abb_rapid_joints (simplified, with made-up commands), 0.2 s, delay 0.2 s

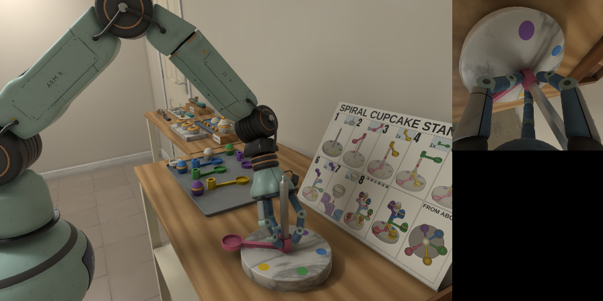R joints 16 40 98 -45 42 118, 477 -272 933, -8 -49 -87, -15 -86 50, 25, tips 0 -17 143, 19 15 148, -16 12 148. Torso joints 314. Base. Camera 140 -759 1344, 39 86 -33, 90 -44 -8
MoveAbsJ [16.4,40.0,98.4,-44.5,42.4,118.3], v10, fine, tool0;
g_MoveTo 25.0;
Set_thumb [0.0,-17.3,143.5];
Set_index [18.9,14.6,147.7];
Set_middle [-16.3,12.1,148.1];
Set_torso [314.4];
Set_base [0.0,0.0,0.0];

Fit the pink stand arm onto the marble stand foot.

MoveAbsJ [15.3,38.8,98.8,-44.3,43.6,118.2], v80, fine, tool0;
g_MoveTo 58.9;
Set_thumb [0.0,-36.4,146.1];
Set_index [31.8,19.1,146.5];
Set_middle [-33.1,19.5,146.4];
Set_base [0.1,0.0,0.0];
